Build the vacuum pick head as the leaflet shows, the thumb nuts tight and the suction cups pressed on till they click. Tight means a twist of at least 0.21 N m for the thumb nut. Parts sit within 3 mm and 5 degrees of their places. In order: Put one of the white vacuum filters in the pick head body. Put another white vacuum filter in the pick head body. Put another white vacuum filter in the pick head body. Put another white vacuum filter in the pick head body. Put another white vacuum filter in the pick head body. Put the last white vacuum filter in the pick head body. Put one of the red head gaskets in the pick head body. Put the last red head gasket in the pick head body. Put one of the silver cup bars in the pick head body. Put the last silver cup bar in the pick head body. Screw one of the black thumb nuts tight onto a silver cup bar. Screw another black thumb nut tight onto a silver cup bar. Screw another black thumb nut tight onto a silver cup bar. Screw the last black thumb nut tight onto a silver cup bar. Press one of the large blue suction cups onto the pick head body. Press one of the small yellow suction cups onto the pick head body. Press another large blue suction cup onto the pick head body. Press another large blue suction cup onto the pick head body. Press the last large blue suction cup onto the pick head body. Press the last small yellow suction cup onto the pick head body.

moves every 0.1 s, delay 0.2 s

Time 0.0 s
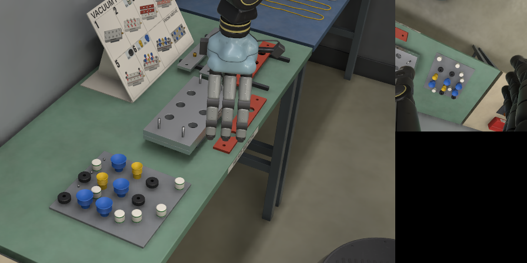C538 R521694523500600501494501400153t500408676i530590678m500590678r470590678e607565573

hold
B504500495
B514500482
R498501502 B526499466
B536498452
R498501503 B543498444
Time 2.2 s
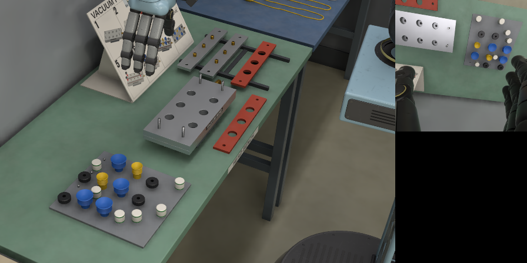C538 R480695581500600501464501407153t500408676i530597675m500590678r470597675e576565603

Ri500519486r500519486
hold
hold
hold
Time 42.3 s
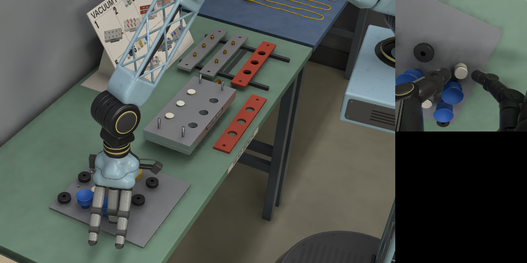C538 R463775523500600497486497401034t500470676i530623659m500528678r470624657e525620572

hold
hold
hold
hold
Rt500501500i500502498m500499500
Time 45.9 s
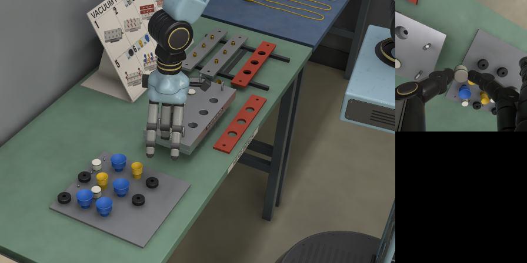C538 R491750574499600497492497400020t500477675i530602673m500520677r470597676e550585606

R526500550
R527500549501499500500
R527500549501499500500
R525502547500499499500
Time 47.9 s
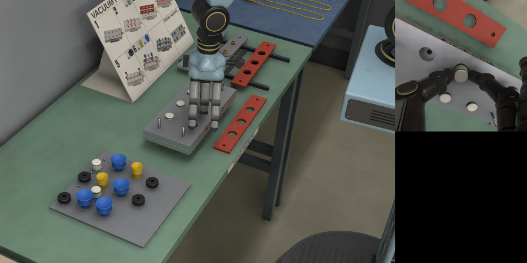C538 R514763617500600497497497400020t500477675i530602673m500520677r470597676e557586630

hold
hold
Rt500508498i500499500m500488496r500499500
R500499500t500503499m500496499
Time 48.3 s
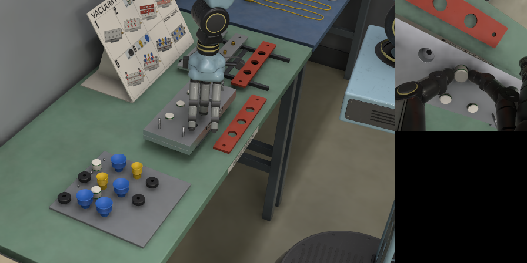C538 R514764617500600497497497400020t500477675i530602673m500520677r470597676e556587630

Rt500499500i500501500m500501500r500501500
Rr500501500
Rt500499500
Rt500499500m500500499
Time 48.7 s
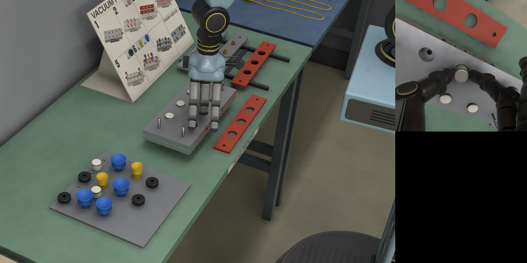C538 R514763617500600497497497400023t500476675i530603673m500522678r470597676e556587630

Rt500497500m500503500
Rt500496500m500504500
Ri500501499r500502499
Ri500511492r500514492
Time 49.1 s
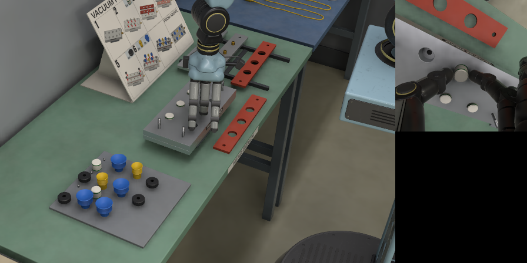C538 R514763617500600497497497400026t500474675i530603673m500524677r470597676e556587630

Rt500498500m500502500r500516490
Ri500512492r500515490
R500498500i500513490r500513490
R500492500i500510492r500512491
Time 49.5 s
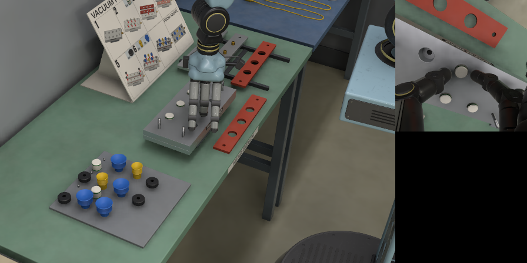C538 R514763617500600497497497400033t500471676i530614666m500527677r470612667e556587630

R500484499500501500500
R495475496500504500500i500504496r500505496
R487471490500509500500i500502498
R472479480500519499500i500502498
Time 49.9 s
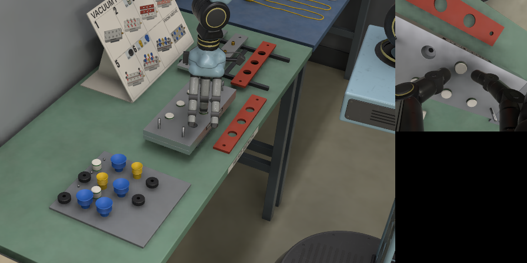C538 R513757616499600497494497400034t500470676i530623659m500527677r470624658e561582630

R459491471500529499500i500504496
R455499469500534500500
R459500471500535500500
R464499474500536500500
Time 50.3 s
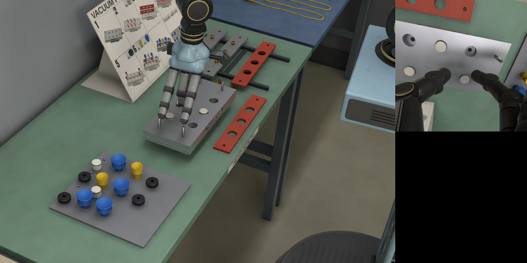C538 R500751607499600497462497407034t500470676i530622659m500527677r470625657e559581623

R465500475500536500500
R466500476500535501500
R467500477500535501500
R468499478500535501500
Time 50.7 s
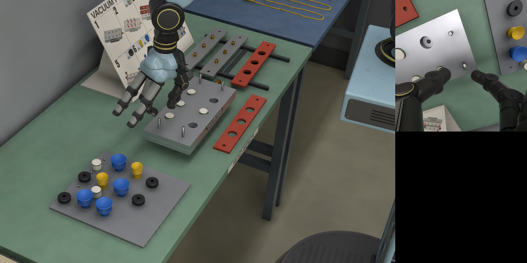C538 R484751596498600498419497441034t500470676i530622659m500527677r470625657e550585608

R468500477501535500500
R467500476501535500500
R466500476500535501500
R466500476500536501500
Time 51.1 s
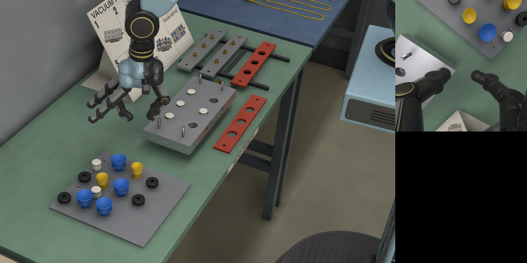C538 R469751586498600500400498492034t500470676i530622659m500527677r470625657e544590592

R465502476500536501500
R464510474500535501500
R465520475500534500500
R474529482501529500500
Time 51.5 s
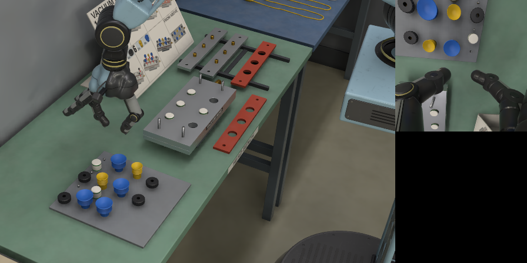C538 R454752575498600501411497546034t500470676i530622659m500527677r470625657e538598577

R485534490501522501500
R494528496500514502500
R498518500500508501500
R500508500500503501500
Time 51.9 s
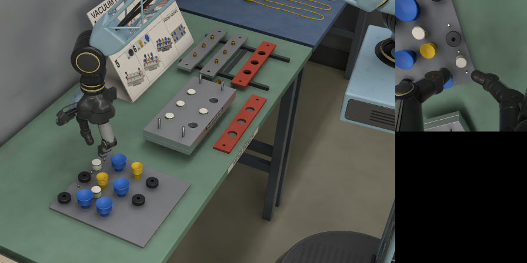C538 R444764568499600503436497577034t500470676i530622659m500527677r470625657e530614564

R501503500
hold
hold
hold
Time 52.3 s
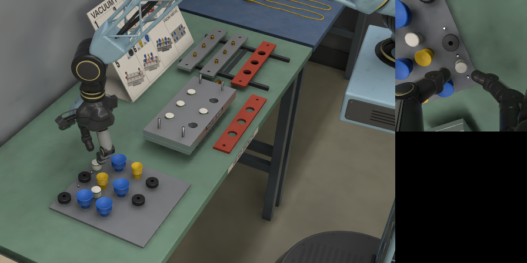C538 R444768568498600503440497580034t500470676i530622659m500527677r470625657e528618563

R500506501
R501512502
R501516502
R500516501
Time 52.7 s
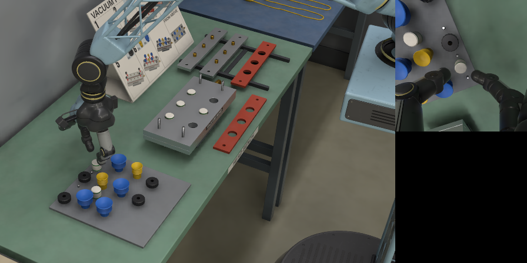C538 R444769568498600503440497580034t500470676i530622659m500527677r470625657e528619563

R500514500
R500510500
hold
hold
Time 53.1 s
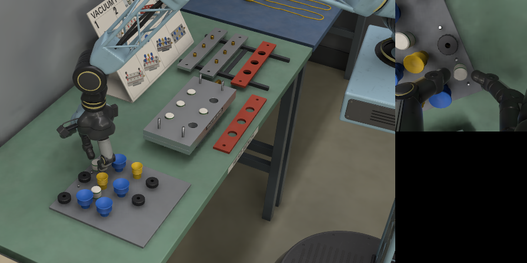C538 R444776569498600503440497580034t500470676i530622659m500527677r470625657e526623563

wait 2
Rt500503500i500502498m500498500
Rt500506500m500494500
Rt500509500m500491500
Rt500504500i500503497m500496500
